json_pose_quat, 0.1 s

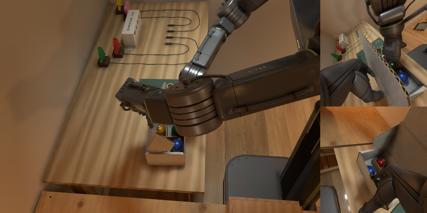R 396 31 100, -34 -8 -94, 80 50 -33, 56, tips 12 -7 104, 12 86 105, 5 36 62, -8 34 55, -18 33 50. L 518 88 187, -12 25 -96, -6 96 26, 25, tips 12 -13 104, 12 -66 105, 5 -37 62, -8 -34 56, -18 -33 50. Base. Camera 344 646 983, 15 -61 -78, -99 -12 -10
{"right": {"position": [0.396, 0.031, 0.100], "rotation": [0.132, -0.487, -0.855, 0.119], "gripper": 0.056, "thumb": [0.012, -0.007, 0.104], "index": [0.012, 0.086, 0.105], "middle": [0.005, 0.036, 0.062], "ring": [-0.008, 0.034, 0.055], "little": [-0.018, 0.033, 0.050]}, "left": {"position": [0.518, 0.088, 0.187], "rotation": [0.056, 0.039, -0.989, -0.130], "gripper": 0.025, "thumb": [0.012, -0.013, 0.104], "index": [0.012, -0.066, 0.105], "middle": [0.005, -0.037, 0.062], "ring": [-0.008, -0.034, 0.056], "little": [-0.018, -0.033, 0.050]}, "base": [0.000, 0.000, 0.000]}

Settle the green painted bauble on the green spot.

{"right": {"position": [0.394, 0.030, 0.081], "rotation": [0.131, -0.487, -0.855, 0.119], "thumb": [0.012, -0.007, 0.105], "index": [0.013, 0.085, 0.105], "middle": [0.005, 0.037, 0.062], "little": [-0.017, 0.033, 0.050]}, "left": {"middle": [0.005, -0.037, 0.063], "little": [-0.018, -0.033, 0.049]}}
